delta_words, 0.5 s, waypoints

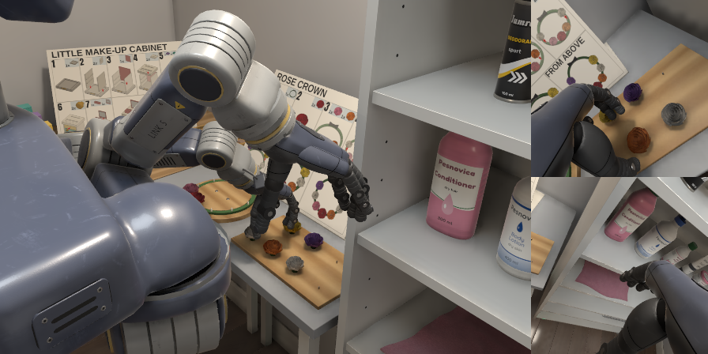R 51 341 535, 0 100 0, 92 0 39, 96, tips 15 -12 123, 21 106 124, 4 106 125, -13 107 122, -28 104 102. L 17 598 889, -1 100 0, -83 0 -56, 62, tips 15 -8 124, 24 -85 125, 6 -85 125, -10 -40 66, -21 -39 59. Base. Camera 678, 0 48 88, 100 0 0

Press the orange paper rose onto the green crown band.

R left 1t500500500 L right 2 down 12 near 1 tipright 1 close 2t500497500i500502500m500502500r500500499l500500500
